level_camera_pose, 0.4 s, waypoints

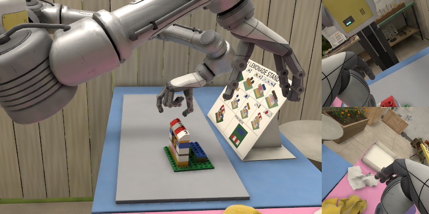R 192 186 616, 0 100 0, 100 0 8, 104, tips 9 -10 133, 25 112 135, 7 113 135, -11 113 131. L 48 376 1009, -19 98 4, 97 18 17, 40, tips 13 -12 129, 17 -90 131, 7 -47 80, -11 -43 71. Base. Camera 538, 1 34 94, 100 -2 0
R548546404500600500600500508104t500500500i500500500m500500500r500500500 L512594502481598504597518517040t500500500i500500500m500500500r500500500 B500500500

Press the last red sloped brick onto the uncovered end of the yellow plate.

L489584495490599502598509517042t500501501i500499501 B500499500
